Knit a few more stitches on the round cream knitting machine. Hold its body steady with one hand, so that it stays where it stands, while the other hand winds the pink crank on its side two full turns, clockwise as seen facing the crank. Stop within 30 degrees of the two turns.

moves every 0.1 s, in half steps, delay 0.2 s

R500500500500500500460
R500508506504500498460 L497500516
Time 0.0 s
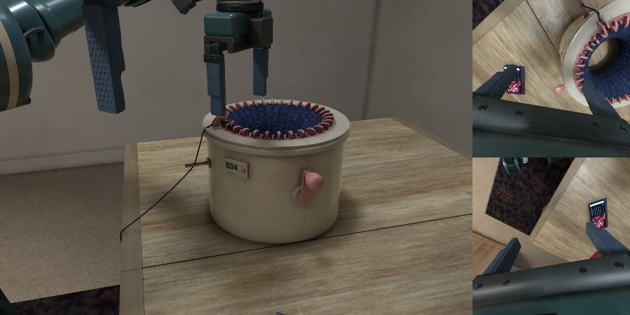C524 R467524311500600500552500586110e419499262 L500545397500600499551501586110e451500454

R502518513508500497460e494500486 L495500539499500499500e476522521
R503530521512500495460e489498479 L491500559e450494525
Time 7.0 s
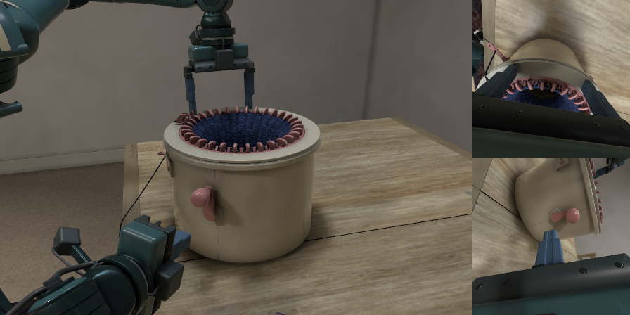C524 R479585369533524591524404516000e405576270 L490564450504600492593499536109e415502466

R477486576504492498500
R479478586507490498500
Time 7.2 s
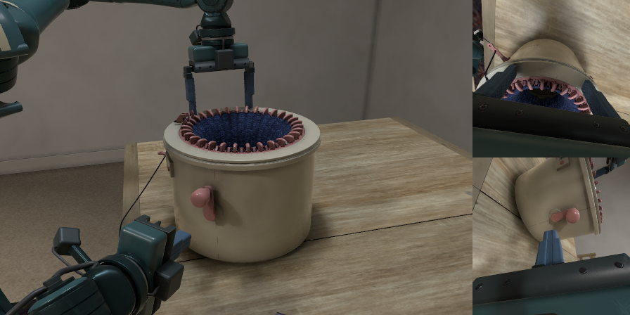C524 R477584375531522592523404515000e405576272 L490564450504600492593499536109e415502466

R495474568507494498500
R514472542507500498500
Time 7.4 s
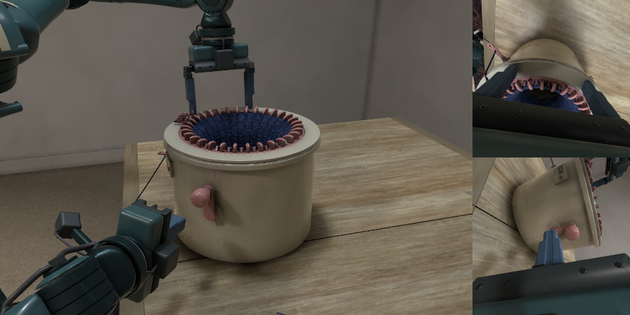C524 R475581383528520594522403514000e407576277 L490564450504600492593499536109e415502466

R529472515507506498500
R541476496507508498500
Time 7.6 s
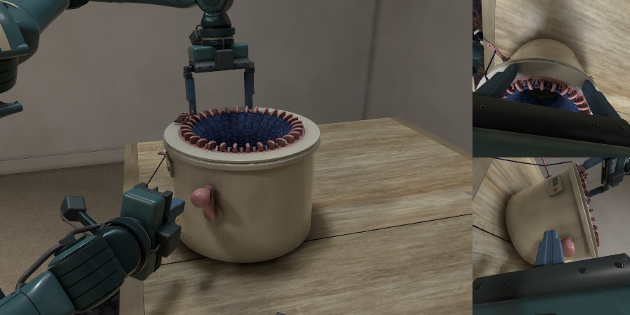C524 R476579387529518594521403512000e409576282 L490564450504600492593499536109e415502466

R547484486504510498500
R556498480500514500500
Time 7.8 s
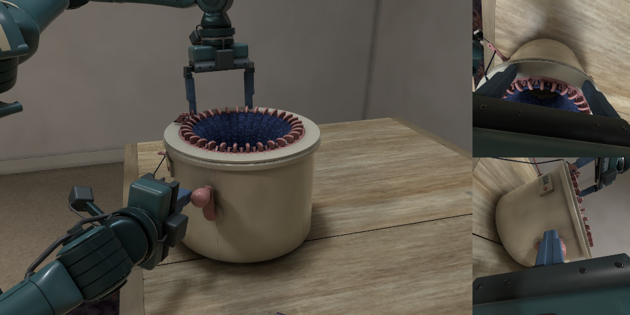C524 R480576386531515594521403508000e409575283 L490564450504600492593499536109e415502466

R558510480499514501500
R557524481496514502500
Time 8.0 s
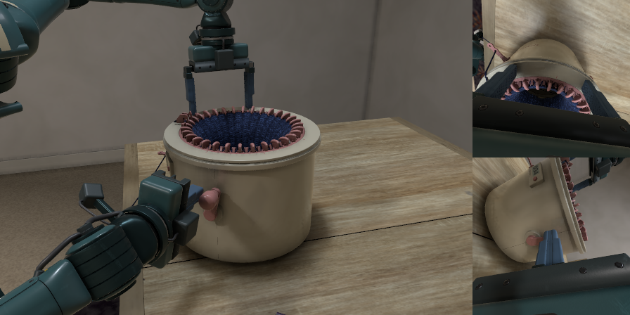C524 R486575384536514592521403507000e410574284 L490564450504600492593499536109e415502466

R551538482492512503500
R540550485490510505500
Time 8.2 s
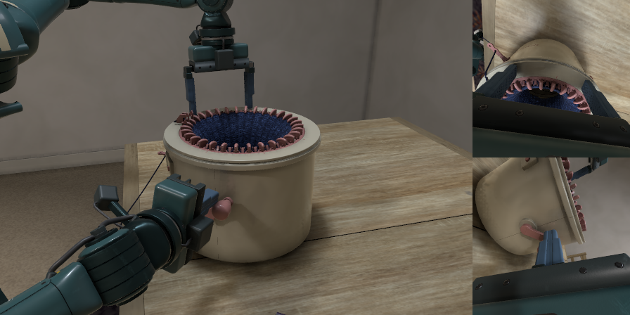C524 R492577382540515590522403507000e411573286 L490564450504600492593499536109e415502466

R528560490489506506500
R514566496488504508500
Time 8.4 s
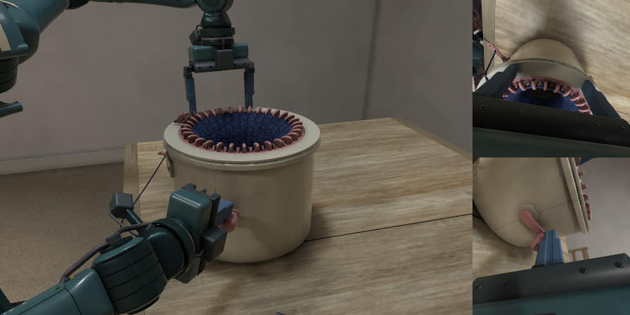C524 R497583380543520588524403510000e412573287 L490564450504600492593499536109e415502466

R500566503486500506500
R485564508488496505500
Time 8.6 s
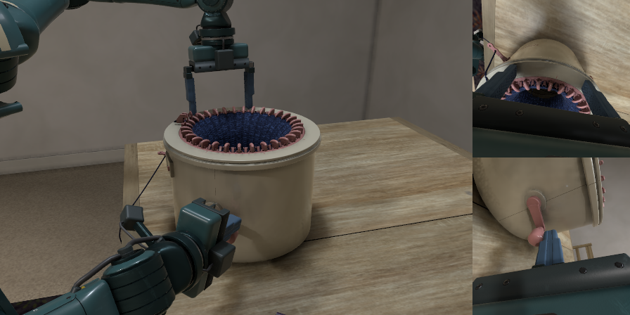C524 R498588380544524587526404513000e412573289 L490564450504600492593499536109e415502466

R471556514490494505500
R459544519490490505500
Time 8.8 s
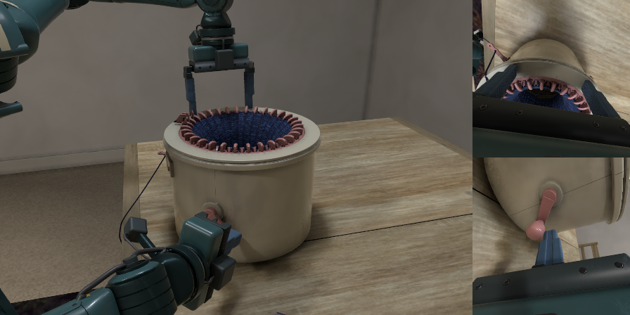C524 R495596380542529586528406518000e412573290 L490564450504600492593499536109e415502466

R450532523492488503500
R446518524496486502500
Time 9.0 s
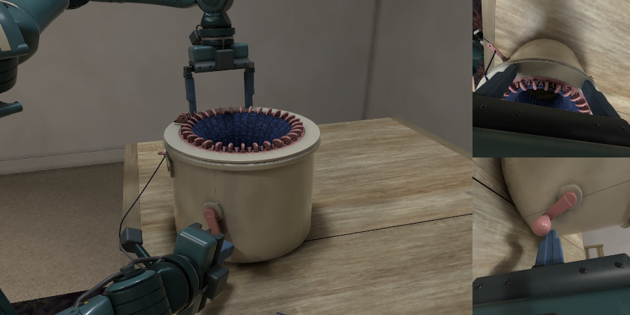C524 R492600382539532587528407521000e411575290 L490564450504600492593499536109e415502466

R443502524500486500500
R446486524503486500500
